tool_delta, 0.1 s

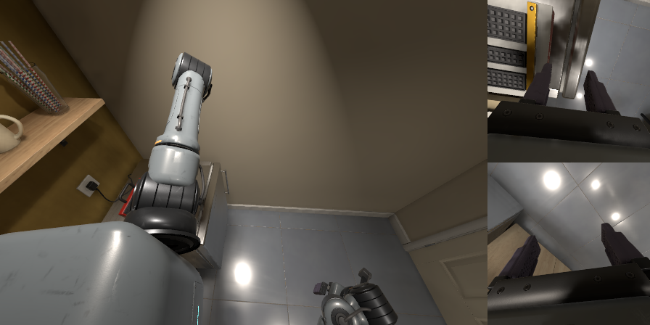R 294 706 1, -1 100 4, 84 3 -55, 94. L -249 701 372, 1 99 14, 100 -1 -5, 50. Base. Head 83 50. Camera 878, 0 76 65, 100 0 0

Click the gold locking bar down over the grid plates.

R500500500 L498517490500500500500 B500500500
